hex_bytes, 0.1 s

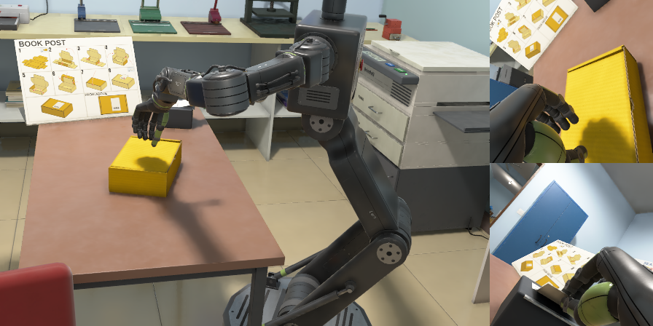R -118 657 2044, -82 57 -3, -57 -82 -2, 0, tips 15 41 124, 20 51 126, 4 52 125, -12 47 121, -28 49 109. L -211 618 1517, -16 98 -7, 44 1 -90, 30, tips 15 -25 124, 21 -70 125, 4 -69 125, -12 -69 122, -27 -71 109. Base. Camera 762, 3 40 91, 100 -8 0

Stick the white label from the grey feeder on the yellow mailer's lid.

7FF8597E1800800800FFF800800800800800800800800800800800800800800800800800800800800800B1E800800800800800800800800800800800800800800800800800800
